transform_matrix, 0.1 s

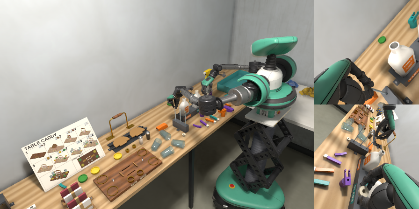R 463 26 189, 1 0 -100, 26 97 1, 18, tips 16 28 124, 25 61 126, 6 61 125, -10 43 56, -22 42 51. L 523 341 186, 0 1 -100, -96 27 0, 5, tips 14 -33 125, 23 -49 125, 7 -59 125, -10 -40 66, -21 -39 59. Base. Camera -483 1370 1100, 65 -55 -52, -68 -73 -7
right matrix: -0.965 0.262 0.008 0.463 0.262 0.965 0.003 0.026 -0.007 0.005 -1.000 0.189; gripper: 0.018; thumb: 0.016 0.028 0.124; index: 0.025 0.061 0.126; middle: 0.006 0.061 0.125; ring: -0.010 0.043 0.056; little: -0.022 0.042 0.051
left matrix: -0.266 -0.964 0.000 0.523 -0.964 0.266 0.006 0.341 -0.005 0.001 -1.000 0.186; gripper: 0.005; thumb: 0.014 -0.033 0.125; index: 0.023 -0.049 0.125; middle: 0.007 -0.059 0.125; ring: -0.010 -0.040 0.066; little: -0.021 -0.039 0.059
base: 0.000 0.000 0.000

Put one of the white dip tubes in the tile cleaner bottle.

right matrix: -0.965 0.262 0.006 0.491 0.262 0.965 -0.001 -0.021 -0.006 0.001 -1.000 0.215; gripper: 0.004; thumb: 0.018 0.044 0.119; index: 0.023 0.052 0.123; middle: 0.005 0.054 0.122; ring: -0.011 0.043 0.055
left matrix: -0.266 -0.964 0.000 0.523 -0.964 0.266 0.006 0.341 -0.006 0.002 -1.000 0.186; gripper: 0.000; thumb: 0.016 -0.047 0.120; index: 0.023 -0.049 0.124; middle: 0.006 -0.052 0.122; ring: -0.010 -0.040 0.063; little: -0.021 -0.039 0.057
